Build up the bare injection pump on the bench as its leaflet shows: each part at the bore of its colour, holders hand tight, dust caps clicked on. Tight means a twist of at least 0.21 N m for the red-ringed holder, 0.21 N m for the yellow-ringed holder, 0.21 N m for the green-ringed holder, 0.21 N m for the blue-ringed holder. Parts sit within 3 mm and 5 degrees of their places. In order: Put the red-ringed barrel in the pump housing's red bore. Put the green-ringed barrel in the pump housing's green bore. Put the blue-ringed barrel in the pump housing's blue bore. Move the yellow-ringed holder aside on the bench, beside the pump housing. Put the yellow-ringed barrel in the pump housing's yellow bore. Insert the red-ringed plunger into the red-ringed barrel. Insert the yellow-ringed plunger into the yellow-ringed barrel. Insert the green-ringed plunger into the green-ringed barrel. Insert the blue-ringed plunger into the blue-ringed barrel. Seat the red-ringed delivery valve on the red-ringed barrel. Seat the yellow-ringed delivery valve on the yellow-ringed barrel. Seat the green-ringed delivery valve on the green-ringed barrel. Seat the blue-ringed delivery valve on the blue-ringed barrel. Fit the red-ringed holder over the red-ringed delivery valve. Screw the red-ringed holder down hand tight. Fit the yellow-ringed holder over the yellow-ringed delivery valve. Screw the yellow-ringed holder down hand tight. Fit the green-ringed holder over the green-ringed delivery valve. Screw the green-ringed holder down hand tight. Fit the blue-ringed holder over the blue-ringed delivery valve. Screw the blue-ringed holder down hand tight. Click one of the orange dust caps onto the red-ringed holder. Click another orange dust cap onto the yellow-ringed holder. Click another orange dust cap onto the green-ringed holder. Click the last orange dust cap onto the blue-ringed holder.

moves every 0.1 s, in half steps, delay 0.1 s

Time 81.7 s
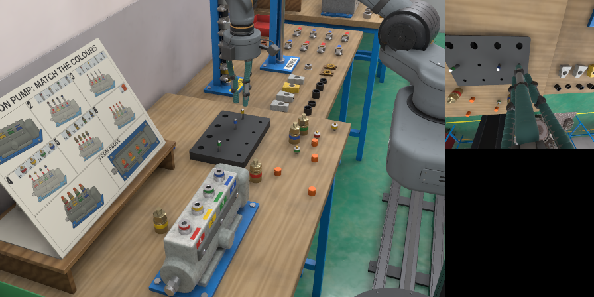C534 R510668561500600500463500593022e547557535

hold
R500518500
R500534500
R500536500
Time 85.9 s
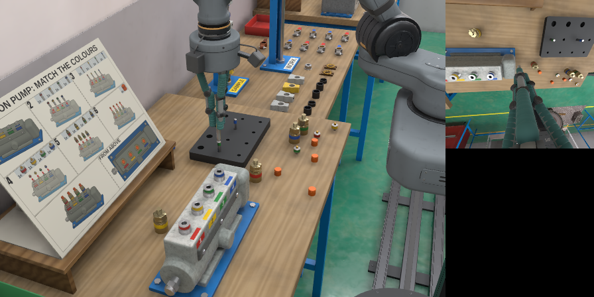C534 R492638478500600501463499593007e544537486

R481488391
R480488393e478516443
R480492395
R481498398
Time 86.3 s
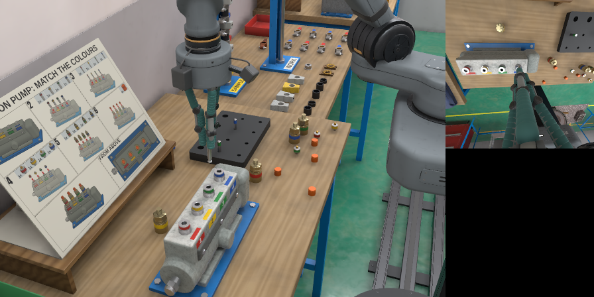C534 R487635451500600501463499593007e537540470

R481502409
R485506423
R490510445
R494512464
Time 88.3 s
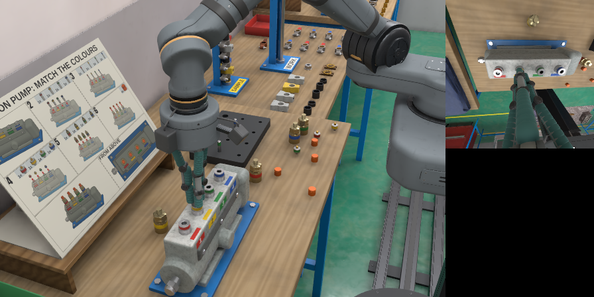C534 R482651429500600500463500593007e528550455

hold
R500500500500500500511
hold
hold
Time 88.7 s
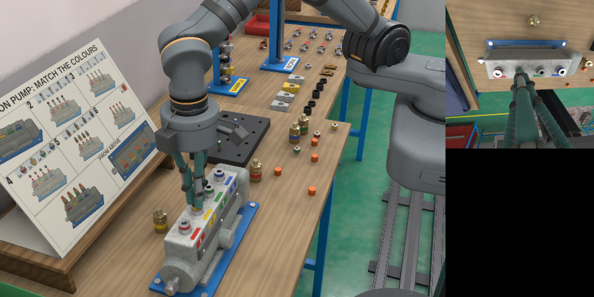C534 R482651429500600500463500593013e528550455

hold
hold
hold
R500478511
R503458529
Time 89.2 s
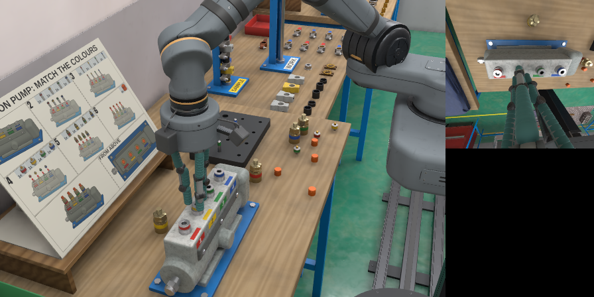C534 R482651429500600500463500593019e528550455

R506462560500500500503
R509478588
R508496603
R509508607
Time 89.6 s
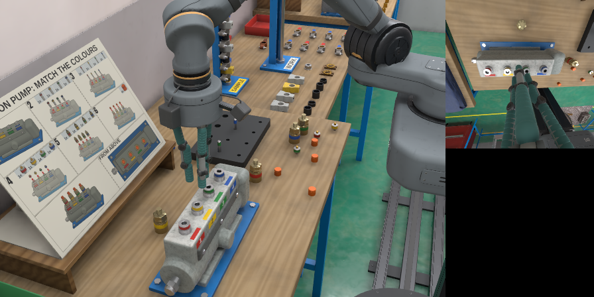C534 R483644441500600500463500593022e532545464

R511516606
R509518605
R509524605
R509528605
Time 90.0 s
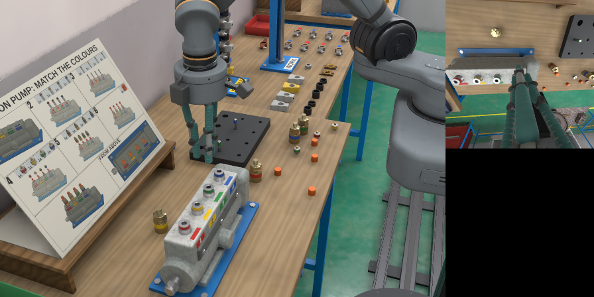C534 R486647467500600500463500593022e536543481

R510530603e508512560
R508532603
R509532601
R509536601
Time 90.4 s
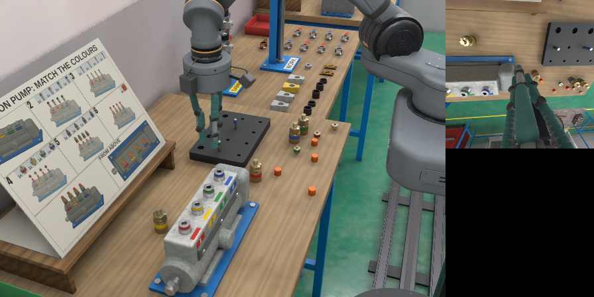C534 R489653487500600500463500593022e537545491

R508538598
R507540594
R507538581
R504534565
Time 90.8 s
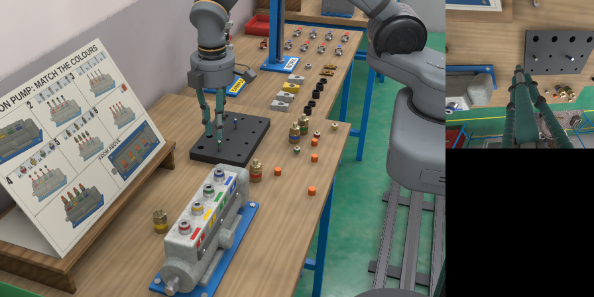C534 R491663510500600500463500593022e535551505

R502528547
R502520530
R501512515
hold
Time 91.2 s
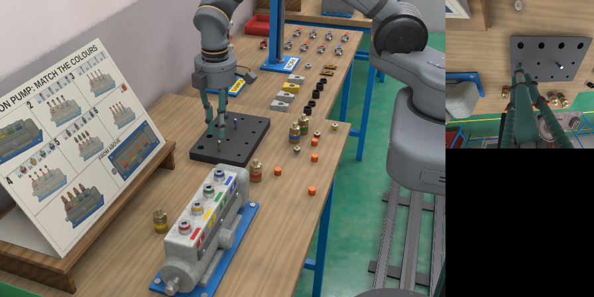C534 R492668519500600500463500593022e534554510

hold
hold
R500516500
R502532501
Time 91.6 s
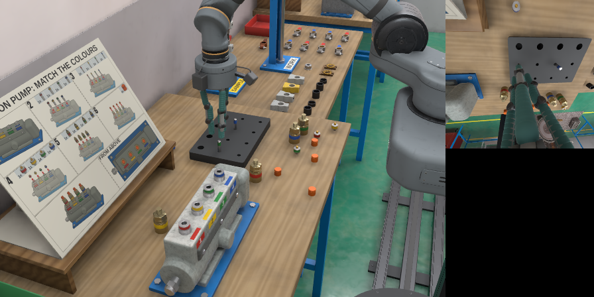C534 R492670520500600500463500593022e534554510

R500536500
R500528500
R500518500
R500508500
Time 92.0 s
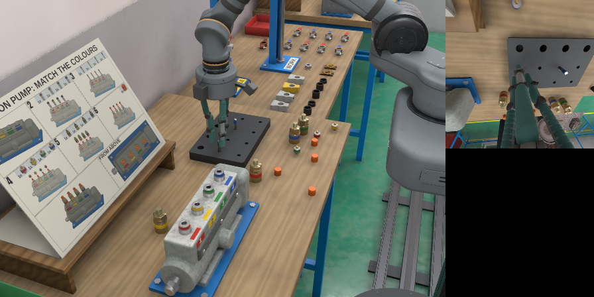C534 R492676520500600500463500593022e532558511

R500504500
hold
R500500500
R500498500500500500485
hold
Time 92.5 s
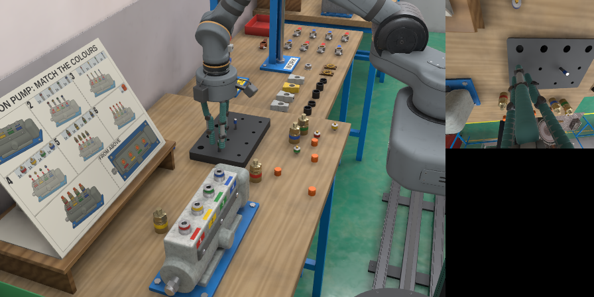C534 R492676520500600500463500593022e531558511

R500500500
hold
hold
hold
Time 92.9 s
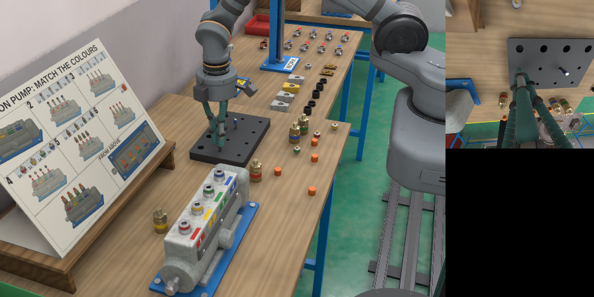C534 R492676520500600500463500593008e531558511

hold
hold
R500474500
R499444496
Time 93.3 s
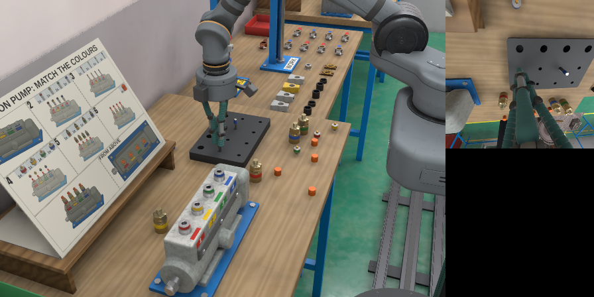C534 R492674520500600500463500593008e532557510

R500428477
R501426456
R497428435
R496434422
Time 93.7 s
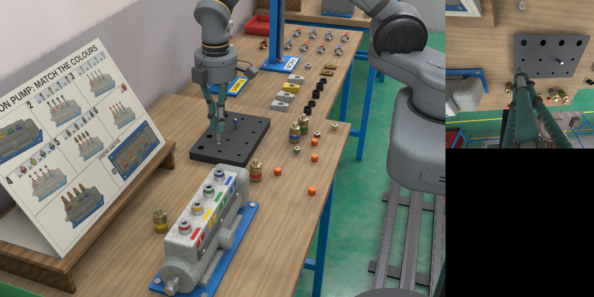C534 R492660513499600500463499593008e537549507

R497442414
R498448410
R497452408
R497454408
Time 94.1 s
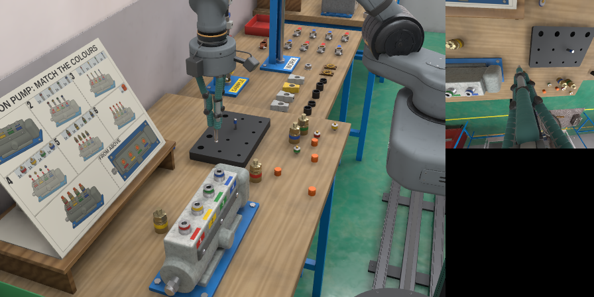C534 R491648495500600501463499593008e541542496

R495460405
R497464401e503494455
R497468401
R497474401
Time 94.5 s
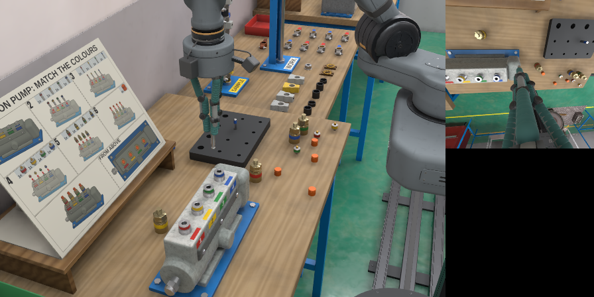C534 R489638471500600501463499593008e542539483

R495482401
R494490404
R496500416
R498506429
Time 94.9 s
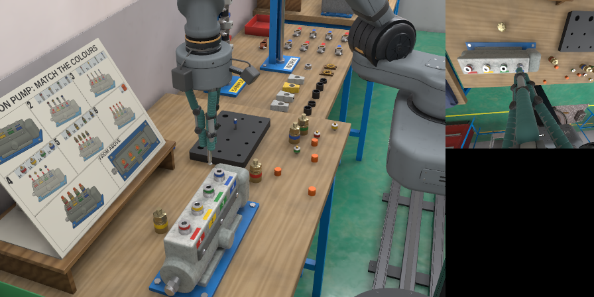C534 R488635453500600501463499593008e540539474

R497508448
R498508463
R500506481
R500502494497500501500
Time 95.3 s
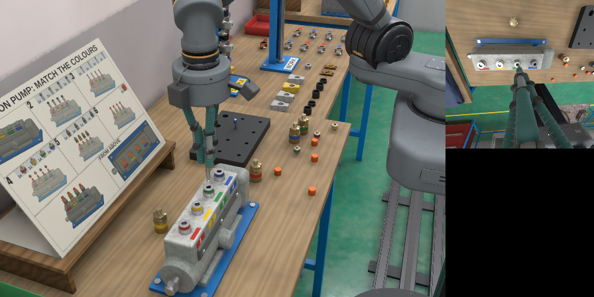C534 R487637442500600501463499593008e537541466

hold
hold
R499508502
R499516502
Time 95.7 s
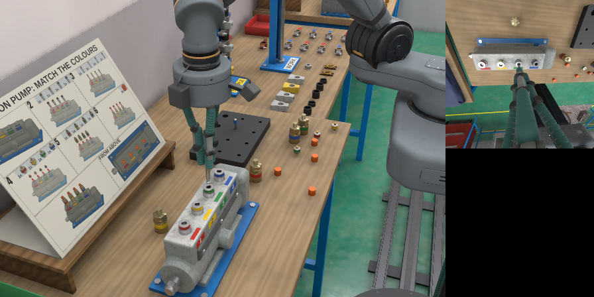C534 R487638442500600500463500593008e537541467

R499518502
R500520500
R501528498
R501534498
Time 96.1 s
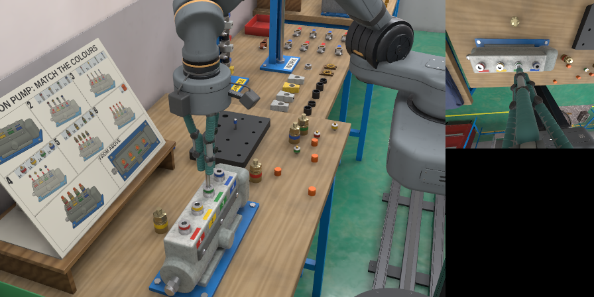C534 R487642443500600500463500593008e536542466

R500536500
R499532502
R499524502
R500516500
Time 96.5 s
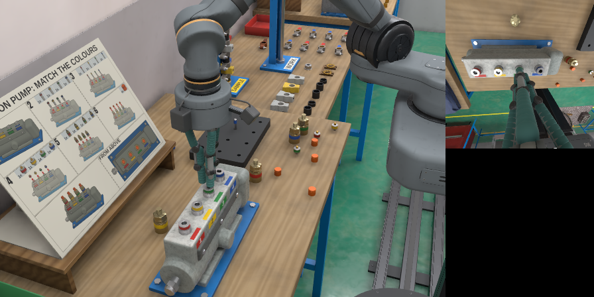C534 R487649443500600500463500593008e534545465

hold
hold
hold
R500500500500500500511
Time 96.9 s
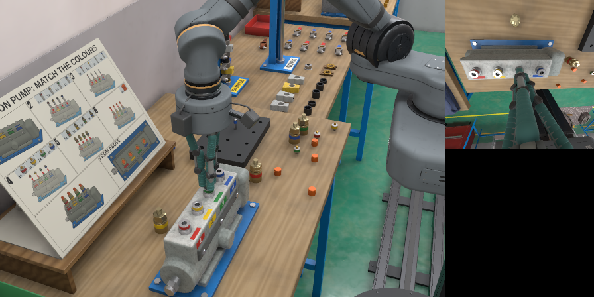C534 R487651443500600500463500593008e533546465

hold
hold
hold
hold
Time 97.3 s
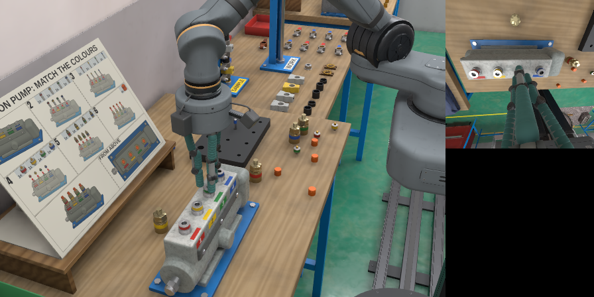C534 R487651443500600500463500593019e533546465

hold
R500480511
R503462529
R510466563500500500503
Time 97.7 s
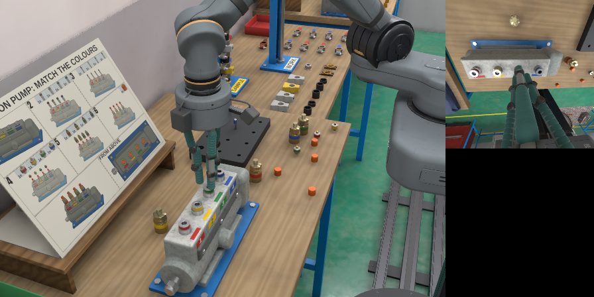C534 R487648444500600500463500593019e534545466

R514484592
R515502607
R513512607
R513518607
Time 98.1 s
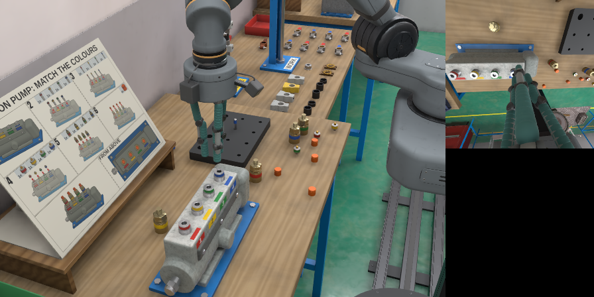C534 R491646464500600500463500593022e539541477

R514520605
R516524605e513508560
R515526607
R513526607
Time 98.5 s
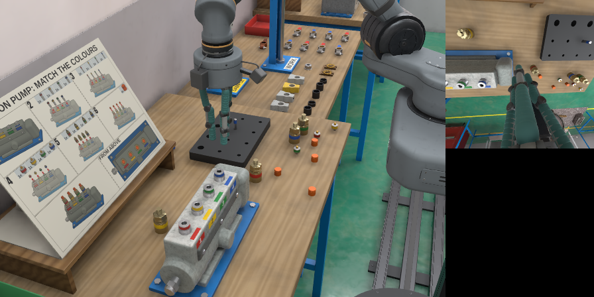C534 R495651490500600499463500593022e542542493

R514528605
R513530602
R514532605
R513530607
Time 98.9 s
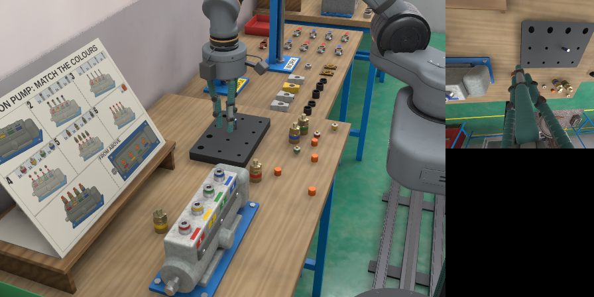C534 R498658512500600499463501593022e543545506

R514532605
R513532602
R512530598
R512526587
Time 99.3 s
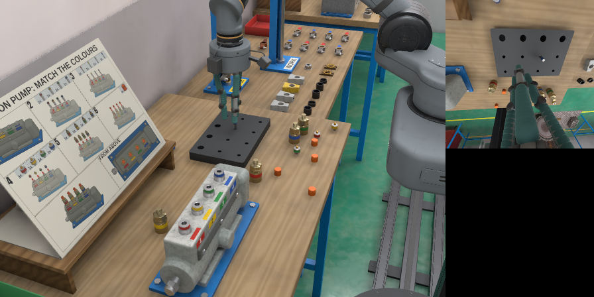C534 R501664532500600499463501593022e543549516

R508522573
R506516555
R506510538
R504504518
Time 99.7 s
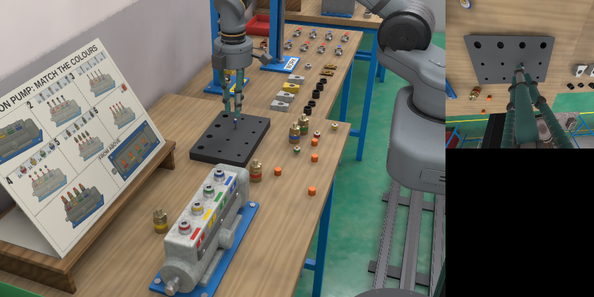C534 R504668547500600499463501593022e543555527

R500500506
R498498499502500501500
hold
hold
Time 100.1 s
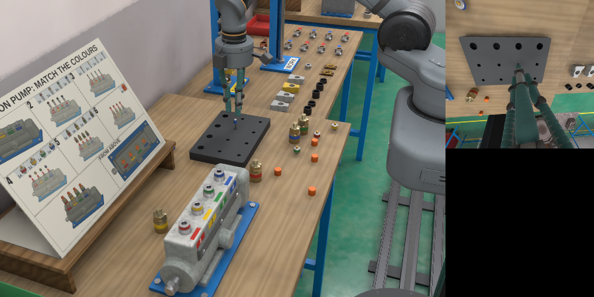C534 R504668548500600500463500593022e543555527

R500518500
R500534500
R500536500
R500528500
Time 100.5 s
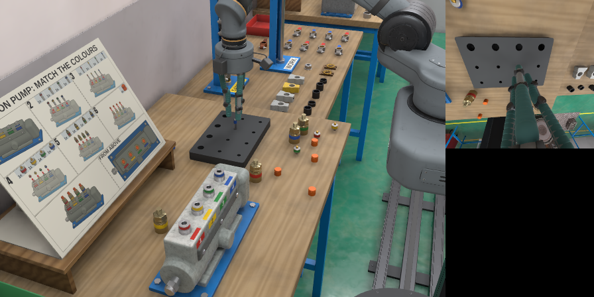C534 R504673548500600500463500593022e542557528

R501518498
R498510499
hold
hold
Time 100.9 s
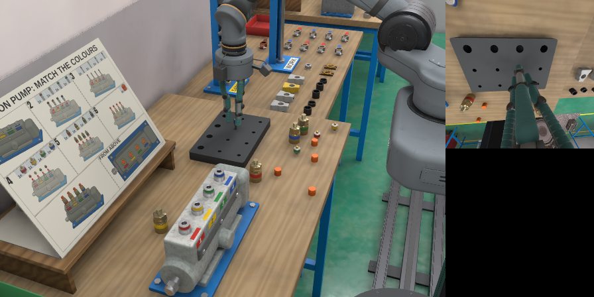C534 R504676547500600500463500593022e540559528

R502500501500500500485
R502500501
hold
hold
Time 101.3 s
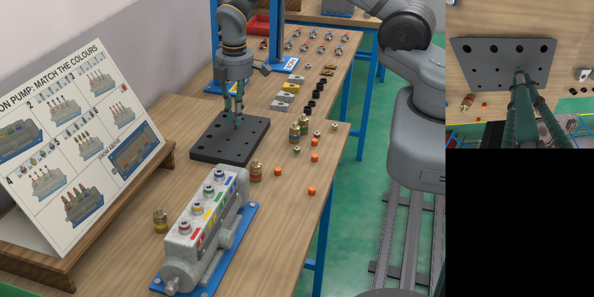C534 R504676548500600500463500593010e540560528

hold
hold
hold
R500500500500500500497
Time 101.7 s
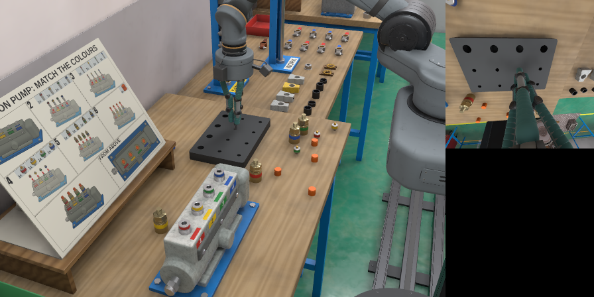C534 R504676548500600500463500593008e540560528

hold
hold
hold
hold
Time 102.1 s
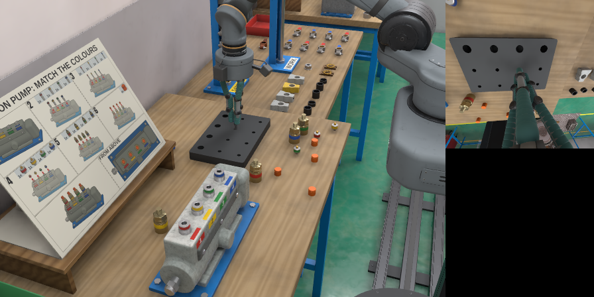C534 R504676548500600500463500593007e540560528

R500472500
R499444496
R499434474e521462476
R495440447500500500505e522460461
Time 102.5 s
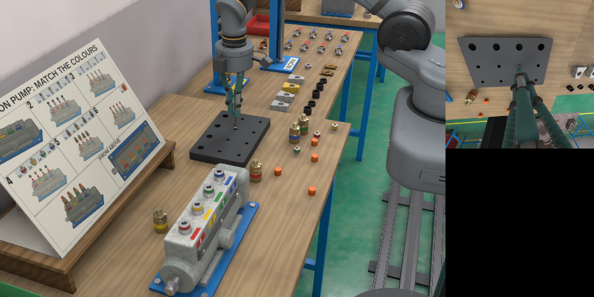C534 R504669547499600500463500593009e542556527

R493448425
R492454410
R492458404
R492462404
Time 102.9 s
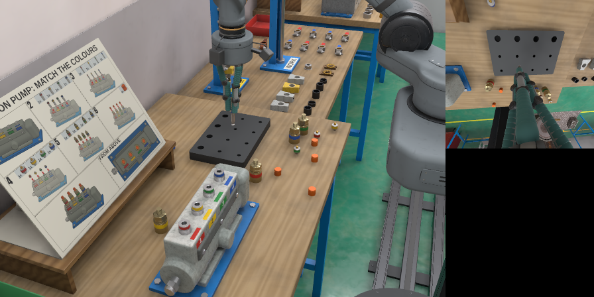C534 R501656527499600501463499593008e546545514

R490466401
R490468401
R490470401
R490470401
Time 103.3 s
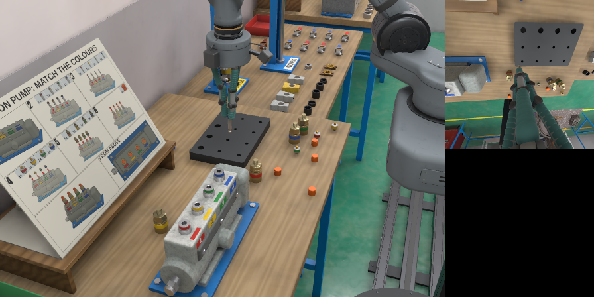C534 R499649506499600501463499593008e547540501

R491472399
R491474399
R489474399
R489474400
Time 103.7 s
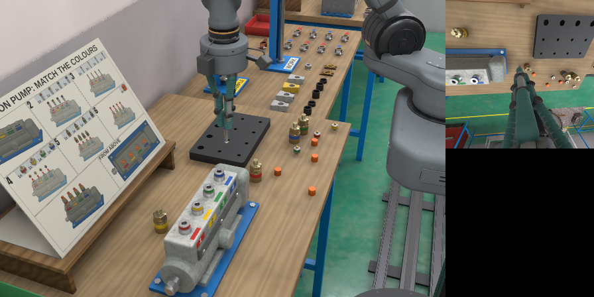C534 R496643484499600501464499593008e546537490

R490478401
R491480406
R491482418
R493488430
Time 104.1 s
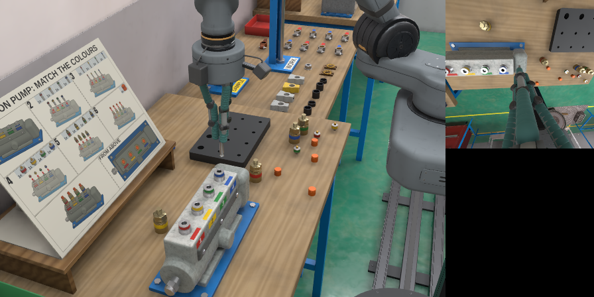C534 R494639466500600501463499593008e545537482

R495492447
R496496464
R498498482
hold
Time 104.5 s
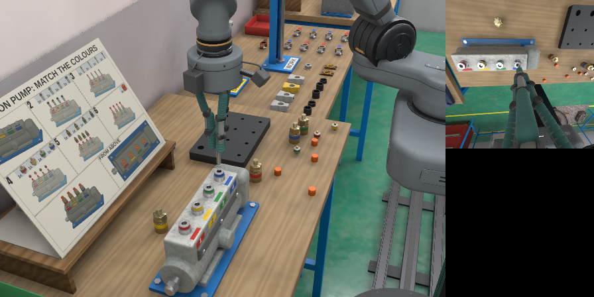C534 R493637455500600501463499593008e543537475

hold
hold
hold
R502508501e499508504
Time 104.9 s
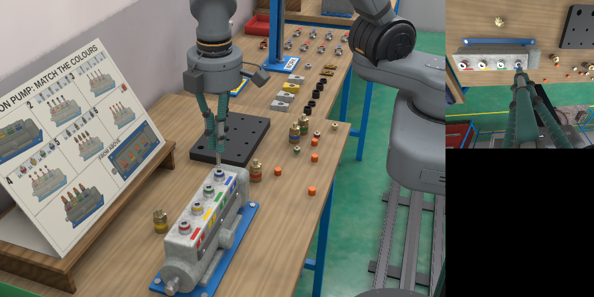C534 R493637456499600500463500593008e543537475

R502516501
R500518500
R500520500
R500528500
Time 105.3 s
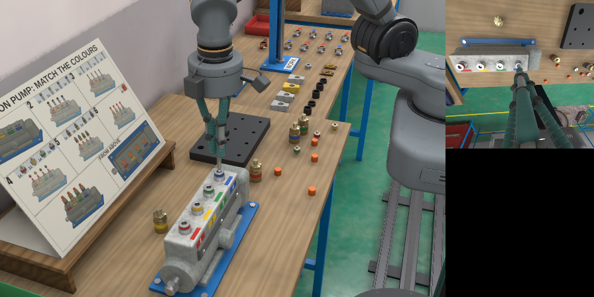C534 R493641456499600500463500593008e542539475

R500534500
R500534500
R500532500
R500524500
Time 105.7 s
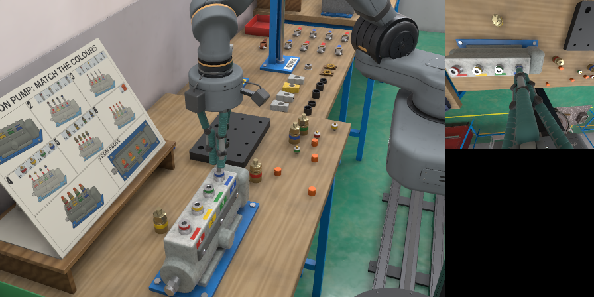C534 R493649456500600500463500593008e539542474

R500516500
R500508500
hold
hold
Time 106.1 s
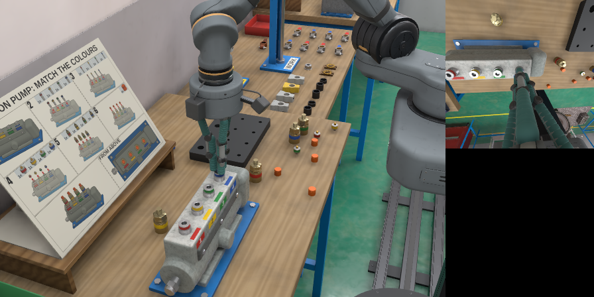C534 R493651456499600500463500593008e538543474

R500500500500500500514
R500500500500500500511
hold
hold
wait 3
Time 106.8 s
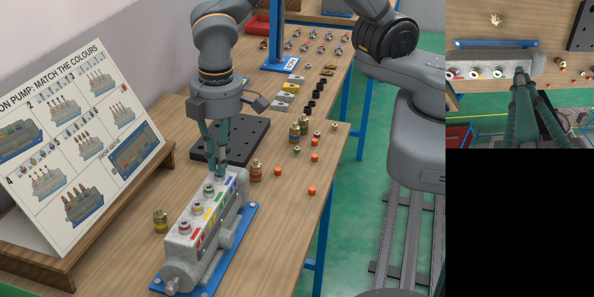C534 R493651456499600500463500593019e538543474

hold
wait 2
R510490514500500500511
R523484531500498500500
R543490558500494500500
